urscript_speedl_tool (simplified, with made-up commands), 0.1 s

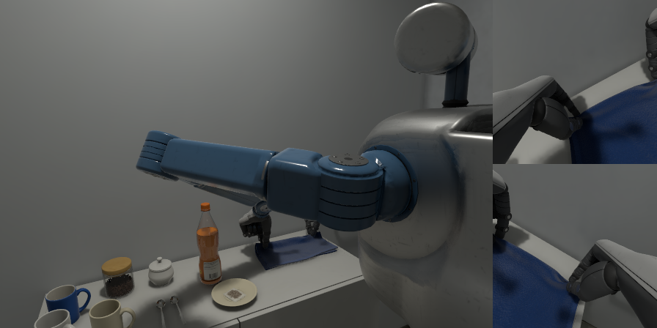R 259 592 1297, -13 99 -8, -43 2 90, 0, tips 22 54 177, 23 74 179, 9 64 89, -14 61 79, -31 60 72. L 43 593 1202, 13 99 6, 43 0 -90, 0, tips 21 -56 175, 23 -78 176, 9 -64 89, -14 -61 79, -31 -59 73. Camera 636, -1 21 98, 100 5 0

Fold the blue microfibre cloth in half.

right: speedl(in_tool([0.000, 0.000, 0.000, 0.00, 0.00, 0.00]), a=5)
right: rq_move(255)
right: set_thumb([0.000, 0.000, 0.000])
right: set_index([0.000, 0.000, 0.000])
right: set_middle([0.000, 0.000, 0.000])
right: set_ring([0.000, 0.000, 0.000])
right: set_little([0.000, 0.000, 0.000])
left: speedl(in_tool([0.000, 0.000, 0.000, 0.00, 0.00, 0.00]), a=5)
left: rq_move(255)
left: set_thumb([0.000, 0.000, 0.000])
left: set_index([0.000, 0.000, 0.000])
left: set_middle([0.000, 0.000, 0.000])
left: set_ring([0.000, 0.000, 0.000])
left: set_little([0.000, 0.000, 0.000])
